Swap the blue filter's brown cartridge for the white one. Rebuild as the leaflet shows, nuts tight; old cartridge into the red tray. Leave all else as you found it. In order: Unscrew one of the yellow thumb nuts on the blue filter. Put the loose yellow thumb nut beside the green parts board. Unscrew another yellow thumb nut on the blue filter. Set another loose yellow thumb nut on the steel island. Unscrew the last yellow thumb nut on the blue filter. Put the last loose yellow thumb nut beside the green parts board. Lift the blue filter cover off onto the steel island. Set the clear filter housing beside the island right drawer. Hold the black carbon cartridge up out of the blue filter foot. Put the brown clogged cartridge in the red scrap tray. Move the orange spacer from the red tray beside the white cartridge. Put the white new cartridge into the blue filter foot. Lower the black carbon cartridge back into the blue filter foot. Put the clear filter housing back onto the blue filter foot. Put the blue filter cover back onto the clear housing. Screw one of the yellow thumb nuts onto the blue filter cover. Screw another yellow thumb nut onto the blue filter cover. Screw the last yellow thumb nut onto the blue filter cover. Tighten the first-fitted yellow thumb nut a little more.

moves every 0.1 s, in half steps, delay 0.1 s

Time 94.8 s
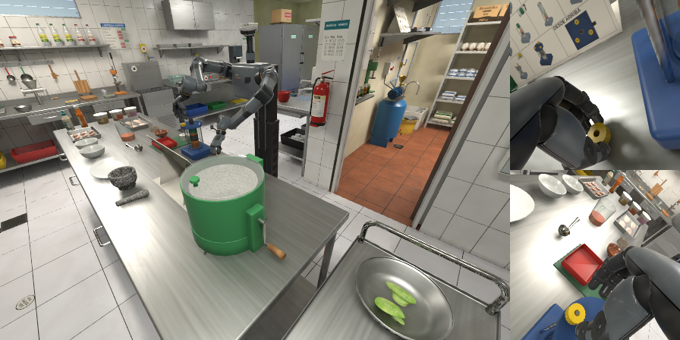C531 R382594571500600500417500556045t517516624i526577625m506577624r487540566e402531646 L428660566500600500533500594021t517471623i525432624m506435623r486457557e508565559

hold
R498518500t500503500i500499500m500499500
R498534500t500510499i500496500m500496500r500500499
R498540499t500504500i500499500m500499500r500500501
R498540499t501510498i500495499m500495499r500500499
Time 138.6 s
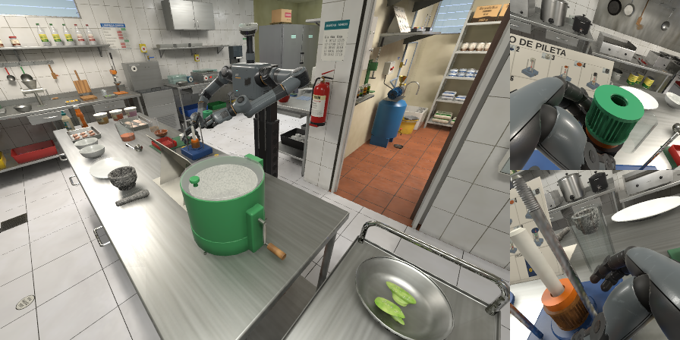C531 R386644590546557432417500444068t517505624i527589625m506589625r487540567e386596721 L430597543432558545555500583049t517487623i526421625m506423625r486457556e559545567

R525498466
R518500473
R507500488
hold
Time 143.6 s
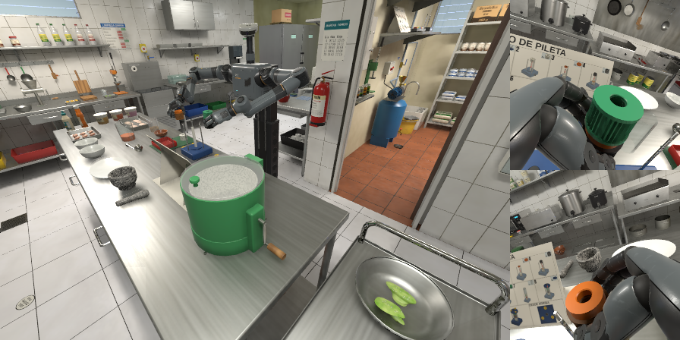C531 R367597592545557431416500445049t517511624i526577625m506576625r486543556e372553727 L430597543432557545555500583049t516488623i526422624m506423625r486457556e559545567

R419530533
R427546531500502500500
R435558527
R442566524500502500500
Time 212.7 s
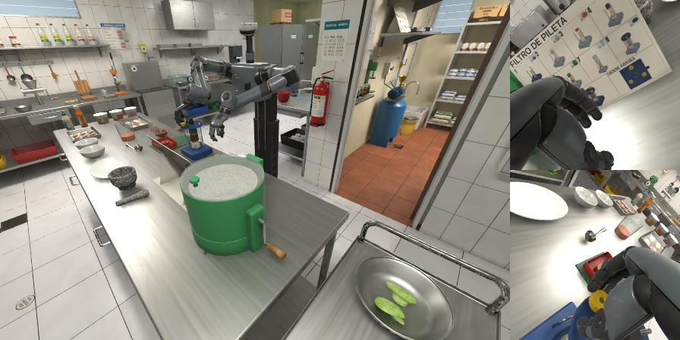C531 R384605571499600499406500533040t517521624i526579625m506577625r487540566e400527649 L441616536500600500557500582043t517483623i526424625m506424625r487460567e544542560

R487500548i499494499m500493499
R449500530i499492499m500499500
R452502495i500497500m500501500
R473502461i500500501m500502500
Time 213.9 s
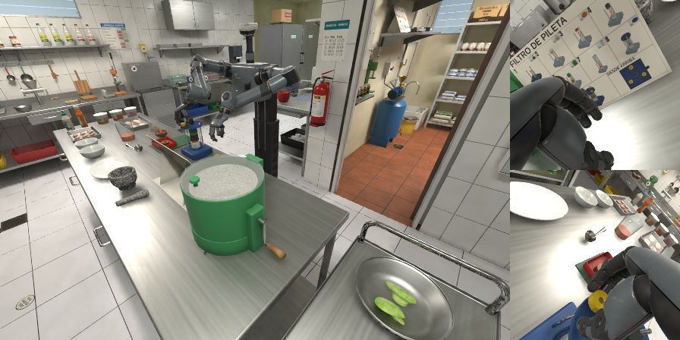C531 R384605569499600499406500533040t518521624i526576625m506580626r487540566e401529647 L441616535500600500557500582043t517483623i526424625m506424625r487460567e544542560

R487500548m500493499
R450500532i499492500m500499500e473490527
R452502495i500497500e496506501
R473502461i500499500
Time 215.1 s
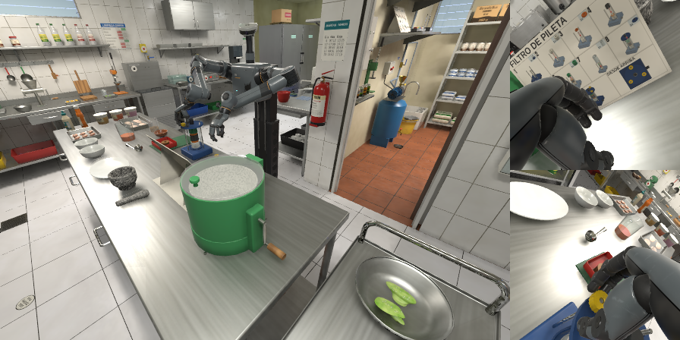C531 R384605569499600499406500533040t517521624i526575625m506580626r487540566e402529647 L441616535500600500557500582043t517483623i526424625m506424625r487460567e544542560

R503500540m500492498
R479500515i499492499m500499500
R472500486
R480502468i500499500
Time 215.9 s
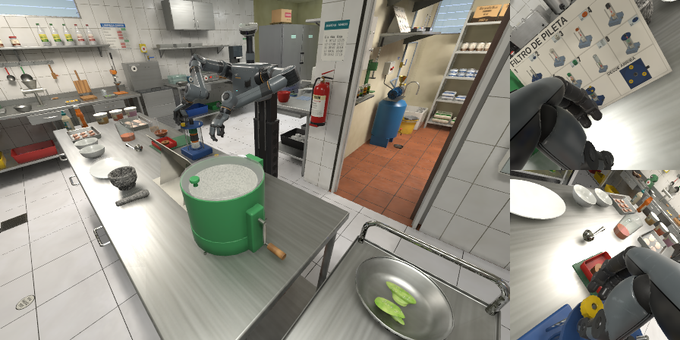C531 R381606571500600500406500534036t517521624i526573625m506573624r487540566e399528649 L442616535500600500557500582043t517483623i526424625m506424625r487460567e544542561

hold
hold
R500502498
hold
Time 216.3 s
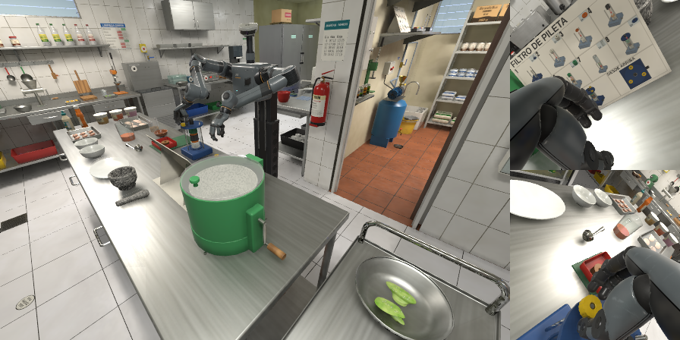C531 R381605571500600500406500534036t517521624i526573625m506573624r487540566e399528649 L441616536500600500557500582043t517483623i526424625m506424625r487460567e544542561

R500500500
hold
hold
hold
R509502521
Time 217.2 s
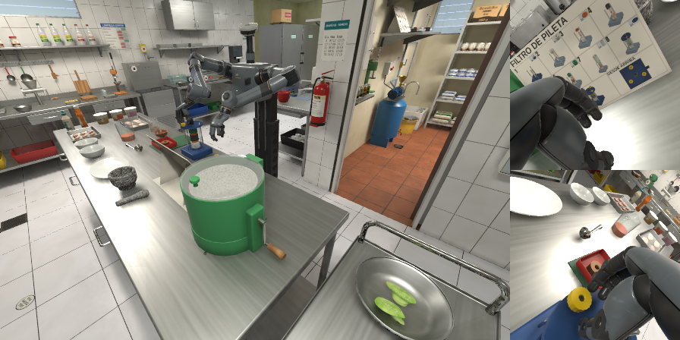C531 R382606576500600499406500533036t517521624i526573625m506573624r487540566e395525653 L442616536500600500557500582043t517483623i526424625m506424625r487460567e544542561

R482502459
R483502444
R478500441t507505500
R507502451t509510500
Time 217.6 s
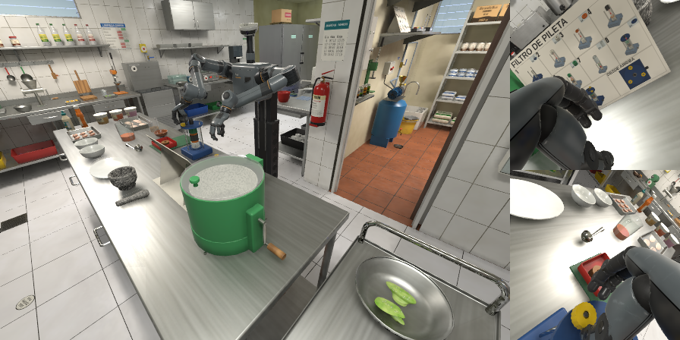C531 R377606572501600500406501533044t510512623i526573625m506573624r487540566e398529649 L442616536500600500557500582043t517483623i526424625m506424625r487460567e544542561

R549504470t505508500
R553500508t500502500e511482495
R538494540t498499500
R528498557
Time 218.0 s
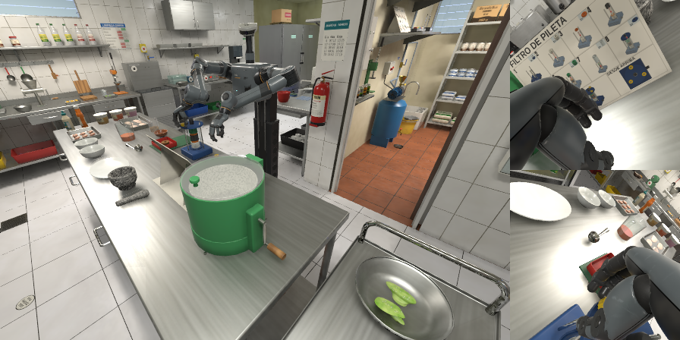C531 R382606565500600500406500534037t519522624i526573625m506577625r487540566e403531645 L441616535500600500557500582043t517483623i526424625m506424625r487460567e544542560

R519498555m500490498
R484500547
R449500530i499493499m500499500
R454502494i500498500
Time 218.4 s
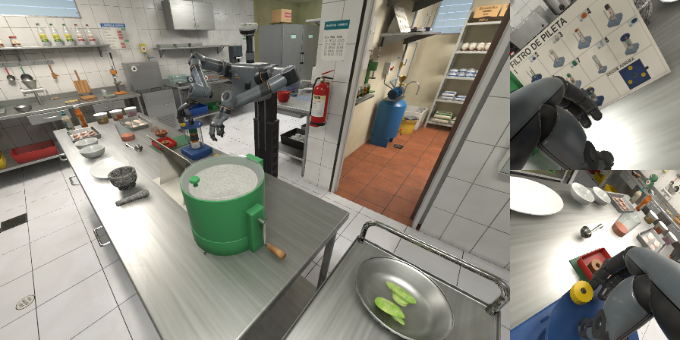C531 R382606577500600499406500533036t517521624i526574625m506572624r487540566e395525654 L442616536500600500557500582043t517483623i526424625m506424625r487460567e544542561

R473502461
R480502447m500501500
R475500446t508505500
R495502460t509511500
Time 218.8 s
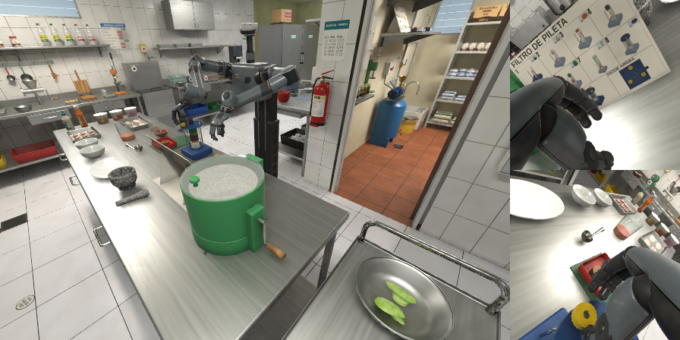C531 R377606571501600500406501533044t510512623i526573625m506572624r487540566e398530650 L442616537500600500557500582043t517483623i526424625m506424625r487460567e544542561

R525502484t506510499e521500485
R532500515t501502500e503478503
R523496538t498499500
R511496530
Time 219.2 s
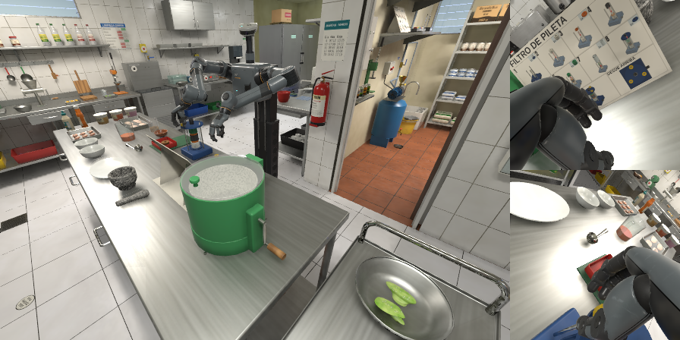C531 R380606568500600500406500534034t519522623i526573625m506573624r487540566e400529648 L441616535500600500557500582043t517483623i526424625m506424625r487460567e544542560

hold
hold
hold
hold
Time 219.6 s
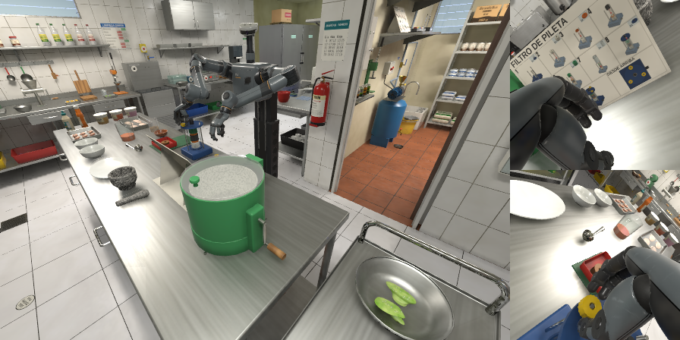C531 R381606571500600500406500534035t517521623i526573625m506573624r487540566e399528649 L441616536500600500557500582043t517483623i526424625m506424625r487460567e544542561

hold
R503496505
hold
hold
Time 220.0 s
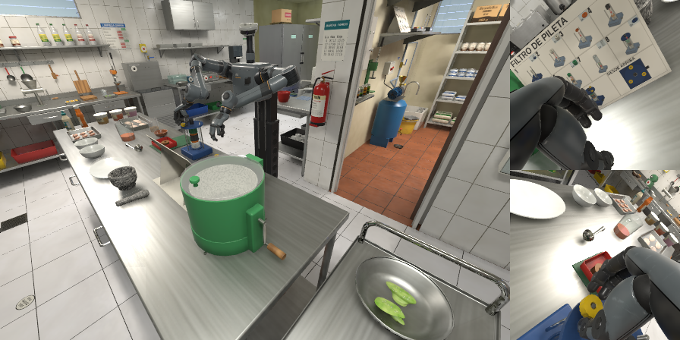C531 R381606571500600500406500534035t517521623i526573625m506573624r487540566e399528649 L442616536500600500557500582043t517483623i526424625m506424625r487460567e544542560

hold
R502484500t500497500i500502500m500502500 Lt500499500i500501500m500501500
R500464502 Lt501493499i500504499m500503499r500500499
R499450504t500498500i500502500 Lt500497500i500502500m500501500r500499500
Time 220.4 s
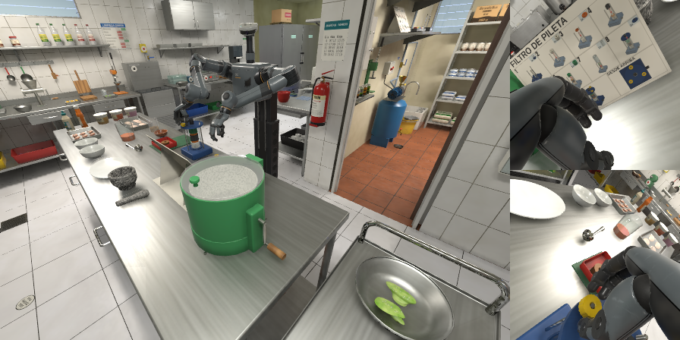C531 R381603571500600500406500534038t517520623i526574625m506574624r487540566e399526650 L441616536500600500557500582042t517482623i526424625m506424625r487460567e544542561

R493448514500496500500 L500496502t500501500i500499500r500500501
R473462543500482500500 L500482502i500499500r500500501
R452482575500468500500e443450589 L497472507500502500500i500499500
R440494596500462500500e437452611 L486500528500512500500
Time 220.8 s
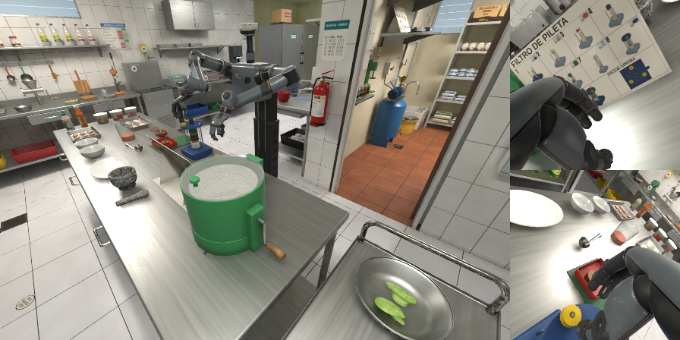C531 R378595577500600500403500525040t517519623i526575625m506575624r487540566e391517661 L442614535500600500557500582040t517481623i526425625m506425625r487460567e545541561

R440498604500460498500e440466623 L477538551500524500500
R441502602501458498500e449480627 L473570562500530500500
R442508597502458500500e460492630 L472586566500532500500
R445520593500458500500e468506628 L473590568500534500500
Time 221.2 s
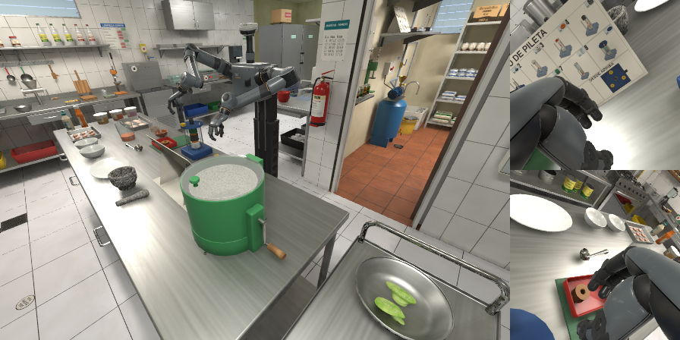C531 R366594597500600500400500498040t517519623i526575625m506575624r487540566e382512682 L437621545500600500569500573040t517482623i526425625m506425625r487460567e542545560

R447536592500458498500e475520625 L473590568500534502500
R448554588500458498500 L474582566500532502500
R451566581500460500500e486552606 L475574559500530500500
R459566571500464500500e492554590 L481556543500522500500
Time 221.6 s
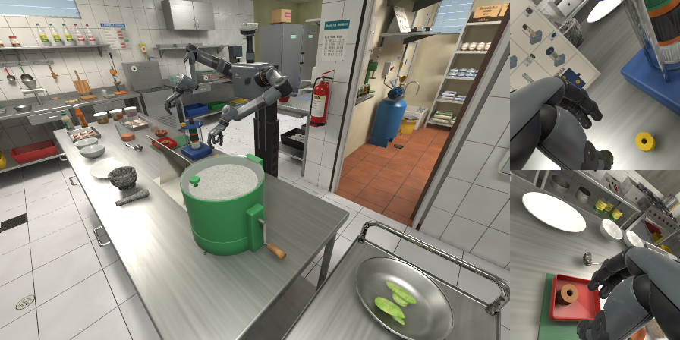C531 R354602616500600500406500466040t517519623i526575625m506575624r487540566e376516709 L431640559500600500585500553041t517482623i526425625m506425625r487460567e535557558

R465558561500468500500e499548576 L488536527500514502500
R473544545498476500500 L497518513
R482528531498484500500
R493512514500492500500 L500500500500500500500
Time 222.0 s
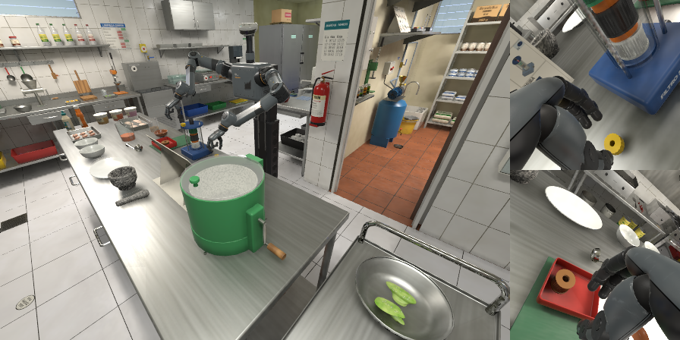C531 R346614630500600500417500444040t517519623i526575625m506575624r487540566e376526725 L428649566500600500590500543041t517482623i526425625m506425625r487460567e532563558

R497504505 L500500498
hold
hold
hold
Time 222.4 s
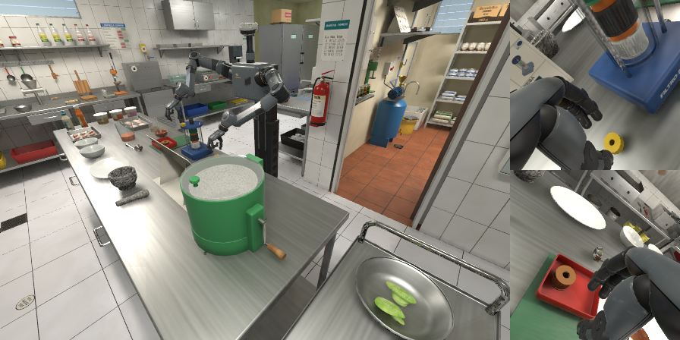C531 R345616632500600500419500441040t517519623i526575625m506575624r487540566e376527727 L428649566500600500590500543041t517482623i526425625m506425625r487460567e531563558

hold
hold
R500500498
hold
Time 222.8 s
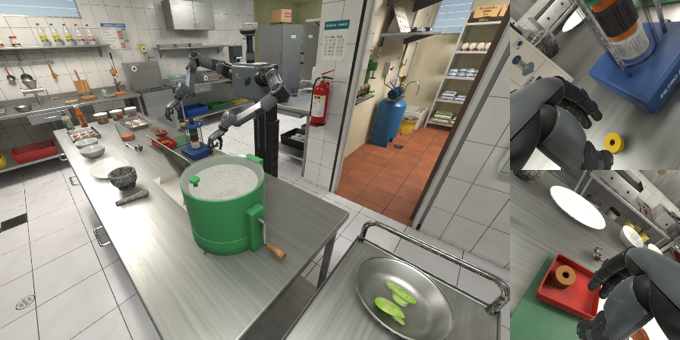C531 R345616632500600500419500441040t517519623i526575625m506575624r487540566e376527727 L428649566500600500590500543041t517482623i526425625m506425625r487460567e531563558

hold
hold
L500516500
L500532500
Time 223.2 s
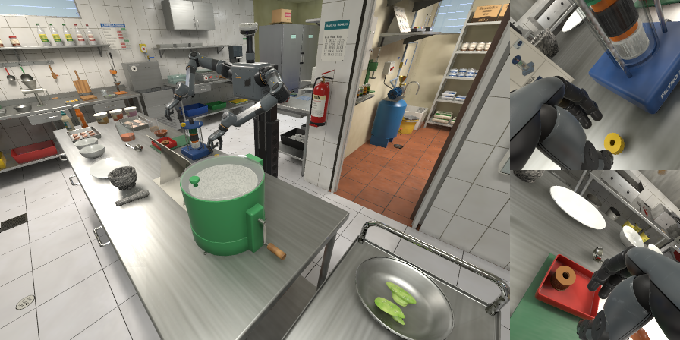C531 R345616631500600500419500441040t517519623i526575625m506575624r487540566e376527727 L428649566500600500590500543041t517482623i526425625m506425625r487460567e531563558

L500538498
L500534498
L500530500
L502526500
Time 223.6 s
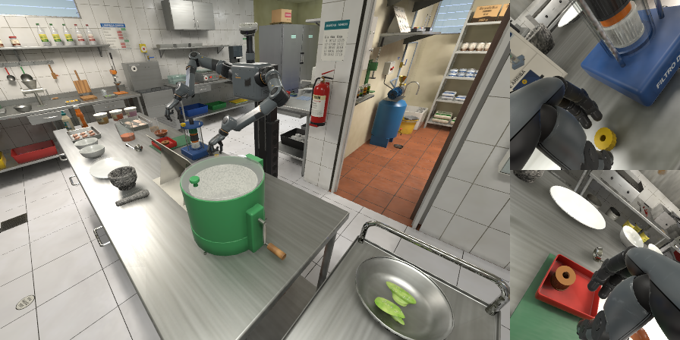C531 R345616631500600500419500441040t517519623i526575625m506575624r487540566e376527727 L428658566500600500590500543041t517482623i526425625m506425625r487460567e530569559

L500516502
hold
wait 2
Lt500495500i500505500m500505500
R500500500 L500502500
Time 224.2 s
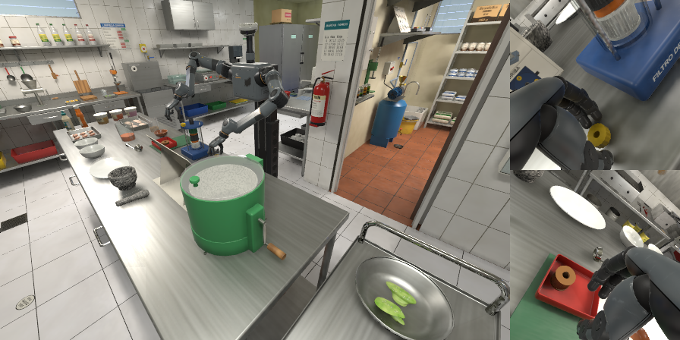C531 R345616631500600500419500441040t517519623i526575625m506575624r487540566e376527727 L428660566500600500590500543040t517482623i526425625m506425625r487460567e530570560

Li500505500m500505500
Lt500497500i500505500m500505500
Lt500497500i500505500m500505500
Lt500497500i500505500m500505500
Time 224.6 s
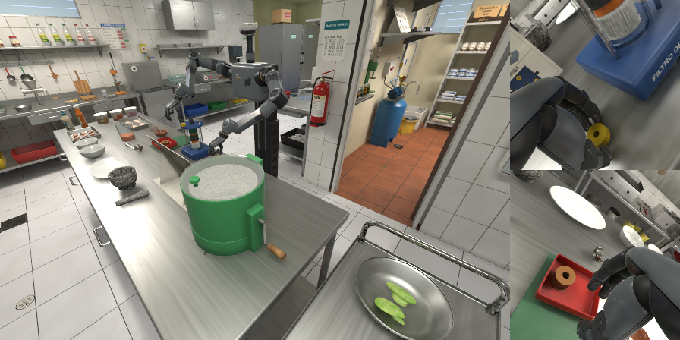C531 R345616631500600500419500441040t517519623i526575625m506575624r487540566e376527727 L428660566500600500590500543029t517477623i526431625m506431625r487460567e530571560

Lt500497500i500505500m500505500
Lt500501500i500501500m500501500
Lt501492499i500503499m500503499r500500498
Lt502483496i499507498m500506497r500500497
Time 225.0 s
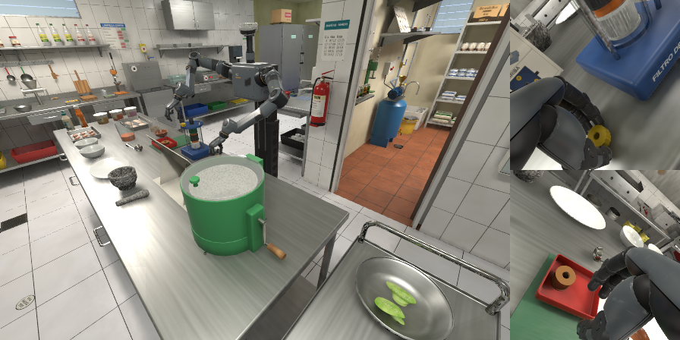C531 R345616631500600500419500441040t517519623i526575625m506575624r487540566e376527727 L428660566500600500590500543025t517477624i525435625m506435625r487460567e530571560

Lt502478494i499510497m500509496r500500497
L500498502t502480494r500500497
L500490502t502480494i499512496m500510496r500500497
L500480500r500500497
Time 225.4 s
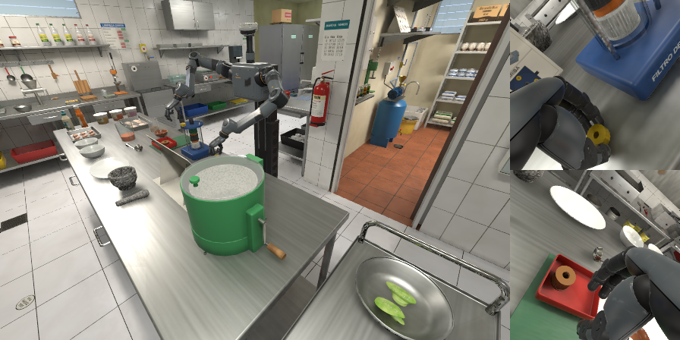C531 R345616631500600500419500441040t517519623i526575625m506575624r487540566e376527727 L428660566500600500590500543022t517473623i525435625m506436624r487460563e530571560

L500472500r500500497
L500470500i499511497r500500497e503474493
L500480500
Lr500499498
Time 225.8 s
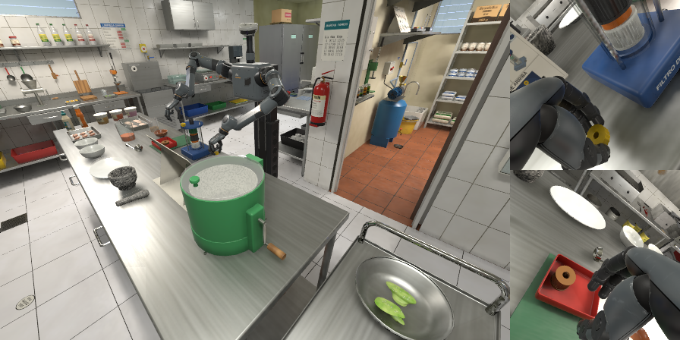C531 R345616631500600500419500441040t517519623i526575625m506575624r487540566e376527727 L428654566500600500590500543021t516473623i525435625m506436624r487460559e530566559

hold
L500498500
L500494500500498500500r500499499
L500476500500488500500
L500452500500474500500
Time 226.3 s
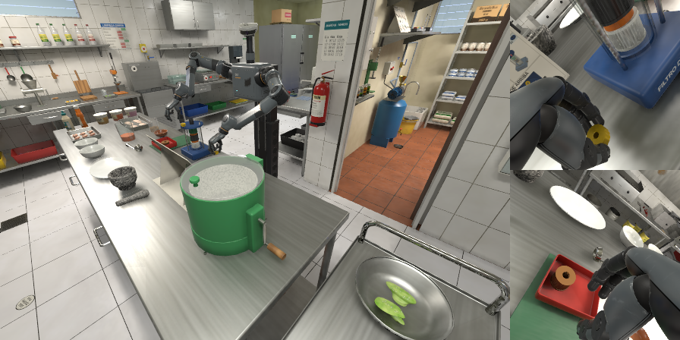C531 R345616631500600500419500441040t517519623i526575625m506575624r487540566e376527727 L428653566500600500589500545021t516473623i525435625m506436624r487458557e531565559

L500422500500456500500
L500398500500442500500e486466493
L499382502500436498500
L498374500500432498500
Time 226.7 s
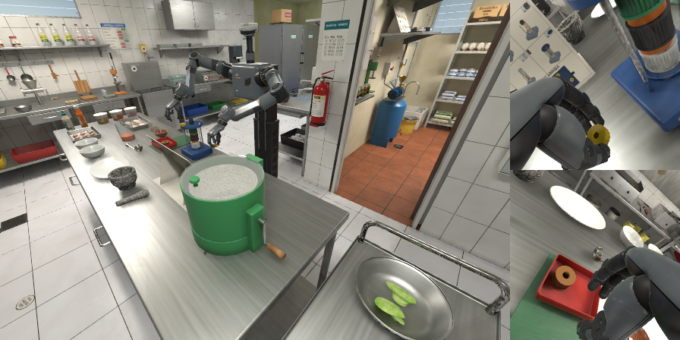C531 R345616631500600500419500441040t517519623i526575625m506575624r487540566e376527727 L428638566499600500573500569021t516473623i525435625m506436624r487458557e530561558

L498374500500430498500
L498376500500430498500e439464496
L493380504500428498500e428460498
Re500500500 L484388510500428498500e413444504
